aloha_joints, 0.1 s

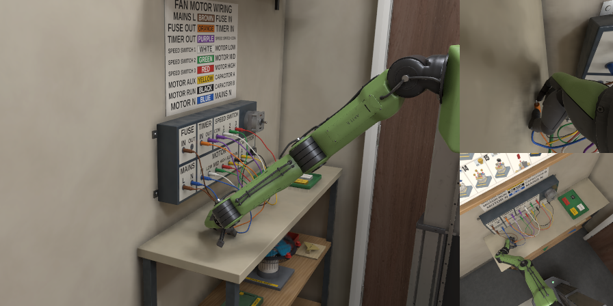R joints -2 46 39 -80 60, 90 -679 1, -76 6 -65, -9 -100 1, 10, tips 16 29 106, 18 65 107, 6 43 74, -10 40 66. Torso joints 847. Base. Camera 1306 81 647, -82 -51 -25, -53 85 2
[-0.027, 0.807, 0.678, -1.389, 1.055, 0.10, 0.016, 0.029, 0.106, 0.018, 0.065, 0.107, 0.006, 0.043, 0.074, -0.010, 0.040, 0.066, 0.847, 0.000, 0.000, 0.000]

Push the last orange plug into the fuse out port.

[-0.024, 0.803, 0.667, -1.381, 1.053, 0.05, 0.018, 0.033, 0.106, 0.018, 0.061, 0.107, 0.006, 0.043, 0.074, -0.010, 0.040, 0.066, 0.846, 0.000, 0.000, 0.000]
